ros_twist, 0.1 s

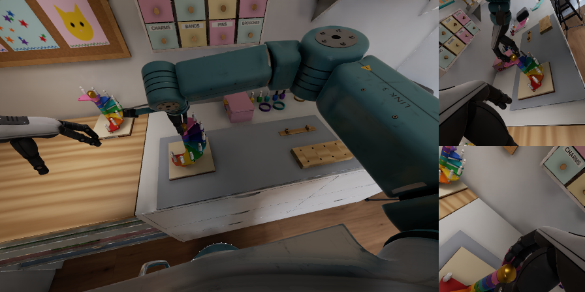R 500 31 195, 0 -1 -100, 99 -12 0, 35, tips 15 22 124, 24 73 125, 6 72 125. L 416 304 231, 0 0 -100, -58 82 0, 96, tips 15 12 123, 21 -106 124, 4 -106 125. Base. Head -12 52. Camera 131 -16 538, 60 -13 -79, -21 -98 0

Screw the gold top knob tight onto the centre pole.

right_twist: {linear: {x: 0.000, y: 0.000, z: 0.000}, angular: {x: -0.02, y: -0.05, z: 1.93}}
right_gripper: {position: 0.036}
right_thumb: {thumb_x: 0.000, thumb_y: 0.000, thumb_z: 0.000}
right_index: {index_x: 0.000, index_y: -0.015, index_z: 0.006}
right_middle: {middle_x: 0.000, middle_y: 0.000, middle_z: 0.000}
left_twist: {linear: {x: 0.000, y: 0.000, z: 0.000}, angular: {x: 0.00, y: 0.00, z: 0.00}}
left_gripper: {position: 0.096}
left_thumb: {thumb_x: 0.000, thumb_y: 0.000, thumb_z: 0.000}
left_index: {index_x: 0.000, index_y: 0.000, index_z: 0.000}
left_middle: {middle_x: 0.000, middle_y: 0.000, middle_z: 0.000}
cmd_vel: {linear: {x: 0.000, y: 0.000}, angular: {z: 0.00}}
head: {pan: 0.00, tilt: 0.00}
